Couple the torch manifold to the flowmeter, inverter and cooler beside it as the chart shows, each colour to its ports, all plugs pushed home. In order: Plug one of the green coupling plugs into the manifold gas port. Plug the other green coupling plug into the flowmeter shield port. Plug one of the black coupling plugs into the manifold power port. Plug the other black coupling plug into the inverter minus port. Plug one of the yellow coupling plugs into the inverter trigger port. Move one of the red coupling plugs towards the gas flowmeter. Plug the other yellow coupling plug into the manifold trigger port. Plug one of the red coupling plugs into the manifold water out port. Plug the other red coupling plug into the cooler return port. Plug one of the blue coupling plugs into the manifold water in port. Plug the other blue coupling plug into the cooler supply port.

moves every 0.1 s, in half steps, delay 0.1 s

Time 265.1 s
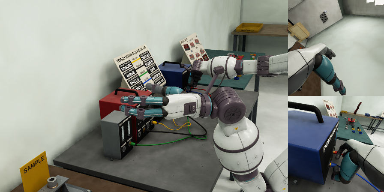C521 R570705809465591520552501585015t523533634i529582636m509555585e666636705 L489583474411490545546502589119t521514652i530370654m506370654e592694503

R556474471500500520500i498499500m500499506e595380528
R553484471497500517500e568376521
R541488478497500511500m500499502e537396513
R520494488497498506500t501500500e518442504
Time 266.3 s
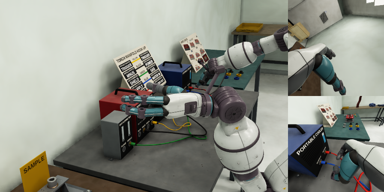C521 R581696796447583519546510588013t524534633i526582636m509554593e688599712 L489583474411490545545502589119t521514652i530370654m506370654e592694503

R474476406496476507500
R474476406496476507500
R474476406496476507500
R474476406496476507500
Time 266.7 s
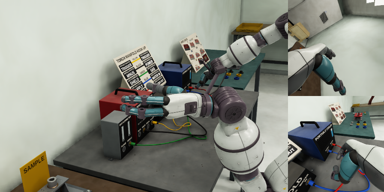C521 R574690773440580507528513595013t524534633i526582636m509554593e689579711 L489583474411490545545502589119t521514652i530370654m506370654e592694503

R474478406496476504500
R474478406496476504500
R474478406494478506500
R474478406494478506500
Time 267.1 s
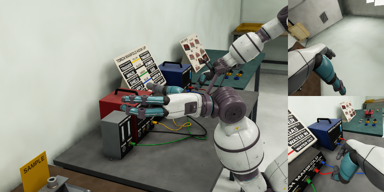C521 R569685755437578497513515598013t524534633i526582636m509554593e690573709 L489583474411490545545502589119t521514652i530370654m506370654e592694503

R474478406494476506500e515488495
R473478407494476506500
R470478407494476506500
R470478407494476506500
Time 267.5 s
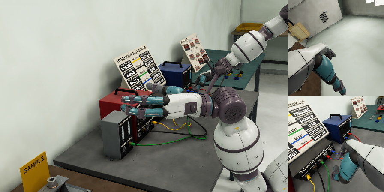C521 R563680731436574482494518598013t524534633i526582636m509554593e693570708 L489583474411490545545502589119t521514652i530370654m506370654e592694503

R469478409494478506500
R467478410494476506500
R464476410493476504500e493500502
R461474410492476506500e484502502
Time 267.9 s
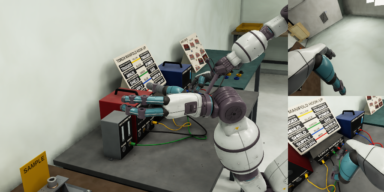C521 R557676713437572470479521596013t524534633i526582636m509554593e693571709 L489583474411490545545502589119t521514652i530370654m506370654e592694503

R460474412492474506500e483510503
R459476416493474504500e486516506
R458474426493476504500e483516506
R462478436494480503500
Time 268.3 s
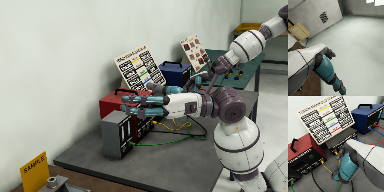C521 R548670693441568456461524589013t524534633i526582636m509554593e690573709 L489583474411490545545502589119t521514652i530370654m506370654e592694503

R469482451
R478484471
R490494487
hold
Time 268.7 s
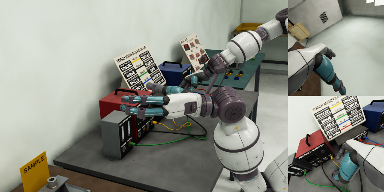C521 R542666682445566449453526585013t524534633i526582636m509554593e687579711 L489583474411490545545502589119t521514652i530370654m506370654e592694503

hold
hold
hold
hold
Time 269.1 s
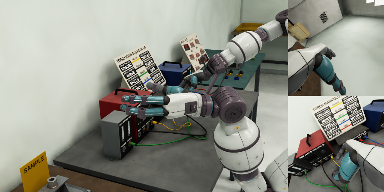C521 R541666682445566449453526585013t524534633i526582636m509554593e687580711 L489583474411490545545502589119t521514652i530370654m506370654e592694503

hold
hold
hold
hold
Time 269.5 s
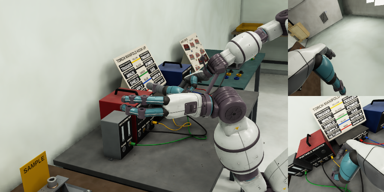C521 R541666682445566449453526585013t524534633i526582636m509554593e687580711 L489583474411490545545502589119t521514652i530370654m506370654e592694503

hold
hold
hold
hold
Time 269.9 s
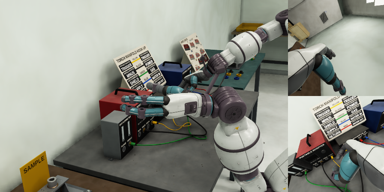C521 R541666682445566449453526585013t524534633i526582636m509554593e687580711 L489583474411490545545502589119t521514652i530370654m506370654e592694503

done
